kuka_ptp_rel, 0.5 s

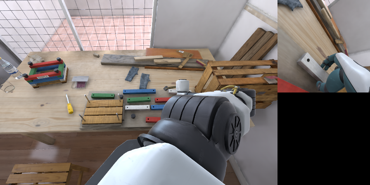R joints -39 55 76 3 -40 80, 145 -693 45, -27 -20 -94, 59 -81 0, 40, tips 15 19 124, 24 75 125, 6 75 126, -10 40 67, -22 39 60. Torso joints 449. Base. Head -51 54. Camera 35 -64 793, 38 -45 -81, -77 -64 0

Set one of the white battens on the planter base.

PTP_REL {A1 1.36, A2 -1.09, A3 -1.16, A4 -0.40, A5 0.34, A6 -1.20}
GRIP(32.1)
SET_thumb({thumb_x -0.1, thumb_y 4.1, thumb_z 0.0})
SET_index({index_x 0.0, index_y -5.0, index_z 0.0})
SET_middle({middle_x 0.5, middle_y -5.7, middle_z -0.7})
